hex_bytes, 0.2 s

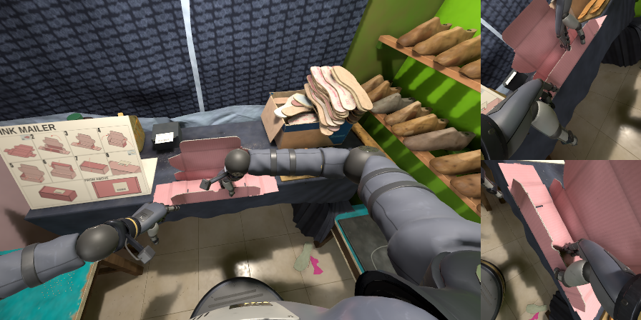R -36 593 340, 20 96 -22, -54 29 79, 50, tips 18 41 122, 21 105 124, 4 109 124, -12 107 122, -28 104 102. L -243 592 223, 4 99 10, -38 11 -92, 72, tips 15 12 123, 16 -106 124, 6 -43 74, -10 -40 66, -21 -39 60. Base. Head -10 50. Camera 1376, 0 76 64, 100 0 0

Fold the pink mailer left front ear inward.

80080080080080080074180375482A8008008007DB8397F08008008008008008008008008008008008003FB800800800800800800800800800800800800800800800800800800800800
